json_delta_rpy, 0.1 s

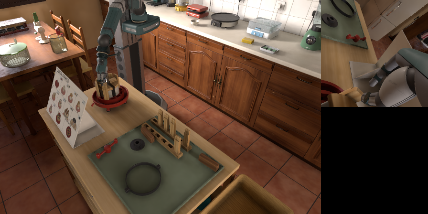R 375 -720 1023, -5 -13 -99, 51 -86 8, 7, tips 15 31 125, 15 63 125, 7 44 74. Base. Camera 1300 -1401 1715, -46 62 -63, 81 58 -2

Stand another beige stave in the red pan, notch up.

{"arm": {"position": {"x": -0.6, "y": 0.7, "z": 4.5}, "grip": 0.13, "thumb": {"thumb_x": -0.1, "thumb_y": -2.0, "thumb_z": 0.0}, "index": {"index_x": 0.0, "index_y": 2.2, "index_z": 0.0}}}
